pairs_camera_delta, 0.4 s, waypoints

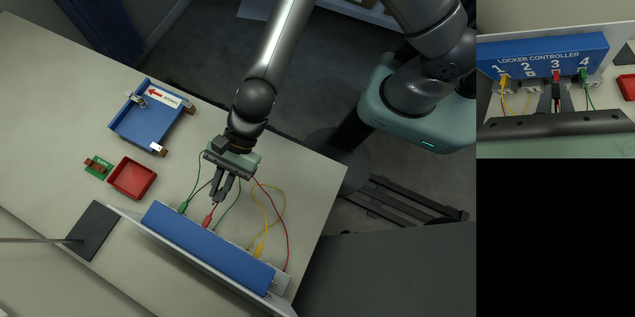R -45 80 537, -35 86 38, -88 -44 20, 13. Camera 733, -5 -34 -94

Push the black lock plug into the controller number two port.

position x=+39 y=+68 z=+16 rotation rx=+0.1 ry=+0.4 rz=-0.3 grip=-13
